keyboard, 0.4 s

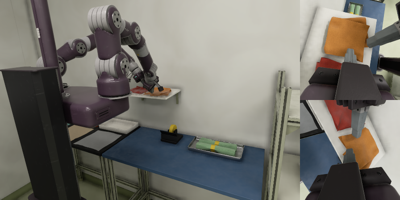R -10 284 1228, -1 68 73, 66 -54 52, 0. L -24 283 1304, 55 80 -24, -47 6 -88, 0. Base. Camera 1480, -2 27 96, 100 6 0

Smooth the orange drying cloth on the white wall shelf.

R> a1 f2 s1 L> f1 s1
